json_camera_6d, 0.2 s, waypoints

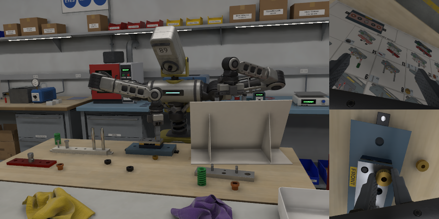R -33 132 1362, 4 98 19, 16 18 -97, 24. L 300 2 1297, 4 98 19, 99 -6 9, 110. Base. Camera 467, -4 -98 -19
{"right": {"position": [-0.033, 0.132, 1.362], "rotation": [0.986, -0.066, 0.153, 0.162, 0.180, -0.970], "gripper": 0.024}, "left": {"position": [0.300, 0.002, 1.297], "rotation": [-0.099, -0.181, 0.978, 0.994, -0.059, 0.089], "gripper": 0.110}, "base": [0.000, 0.000, 0.000]}

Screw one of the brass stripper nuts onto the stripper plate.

{"right": {"position": [-0.032, 0.134, 1.362], "rotation": [0.736, 0.102, -0.670, -0.677, 0.163, -0.718], "gripper": 0.000}, "left": {"position": [0.300, 0.003, 1.297], "rotation": [-0.096, -0.181, 0.979, 0.995, -0.054, 0.087], "gripper": 0.110}, "base": [0.000, 0.000, 0.000]}
